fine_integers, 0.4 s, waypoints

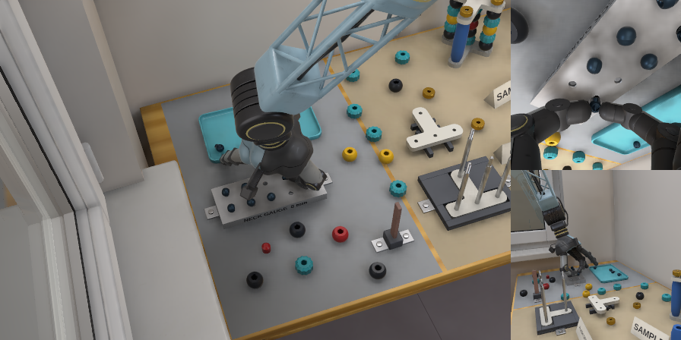R 653 337 807, 28 -15 -95, 69 71 9, 8, tips 0 -17 158, 30 111 168, 0 14 160, -30 110 168. Base. Camera -47 462 1715, 62 -6 -78, -19 -98 -8
65272,33716,80668,10770,26036,-497,788,0,-1737,15767,3034,11075,16801,0,1381,16013,-3034,10995,16763,0,0,0

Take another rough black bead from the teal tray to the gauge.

65304,33703,80684,10783,26029,-493,805,0,-1839,15771,3034,11136,16733,0,1481,16013,-3034,10999,16758,-12,1,-1
